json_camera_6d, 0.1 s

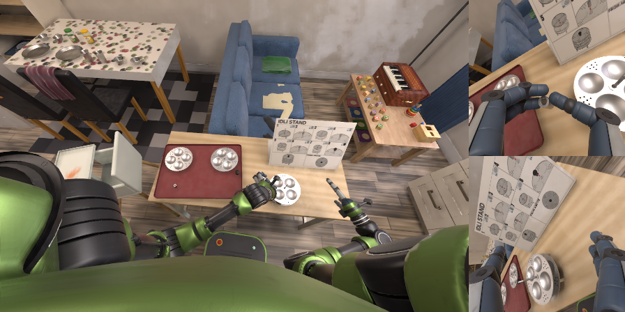R 472 170 816, -8 -43 90, 55 73 40, 126, tips 0 -75 146, 12 74 147, -12 74 147. L 150 106 856, 8 -37 92, 79 59 17, 4, tips 0 12 129, 12 -6 129, -12 -13 131. Base. Camera 971, 0 -49 -87
{"right": {"position": [0.472, 0.170, 0.816], "rotation": [0.833, -0.524, -0.176, 0.546, 0.734, 0.403], "gripper": 0.126, "thumb": [0.000, -0.075, 0.146], "index": [0.012, 0.074, 0.147], "middle": [-0.012, 0.074, 0.147]}, "left": {"position": [0.150, 0.106, 0.856], "rotation": [0.603, -0.719, -0.345, 0.793, 0.586, 0.166], "gripper": 0.004, "thumb": [0.000, 0.012, 0.129], "index": [0.012, -0.006, 0.129], "middle": [-0.012, -0.013, 0.131]}, "base": [0.000, 0.000, 0.000]}

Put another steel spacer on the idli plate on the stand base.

{"right": {"position": [0.472, 0.170, 0.816], "rotation": [0.833, -0.524, -0.176, 0.547, 0.733, 0.403], "gripper": 0.126, "thumb": [0.000, -0.075, 0.146], "index": [0.012, 0.074, 0.147], "middle": [-0.012, 0.074, 0.147]}, "left": {"position": [0.185, 0.108, 0.853], "rotation": [0.625, -0.689, -0.367, 0.769, 0.625, 0.137], "gripper": 0.000, "thumb": [0.000, 0.009, 0.127], "index": [0.012, -0.006, 0.129], "middle": [-0.012, -0.009, 0.129]}, "base": [0.000, 0.000, 0.000]}
